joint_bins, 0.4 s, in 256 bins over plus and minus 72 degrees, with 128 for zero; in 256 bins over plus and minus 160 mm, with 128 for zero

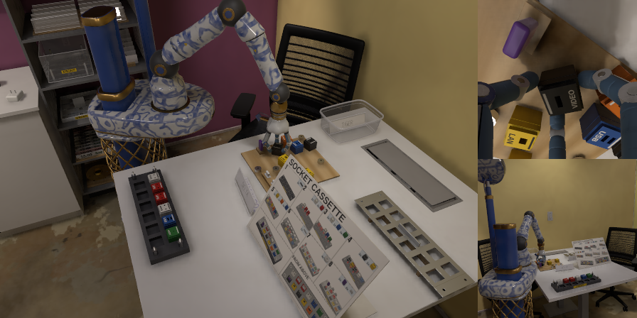R joints -2 47 -9 106 14 28 -52, 510 -44 41, 1 -1 -100, 82 58 0, 46, tips 0 -31 147, 28 16 147, -26 15 147. Torso joints 524. Base. Camera 578 -1227 962, -15 75 -64, 98 18 -2

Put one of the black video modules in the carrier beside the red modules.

128 127 128 128 128 129 128 50 128 137 125 117 122 124 137 123 124 128 128 128 128
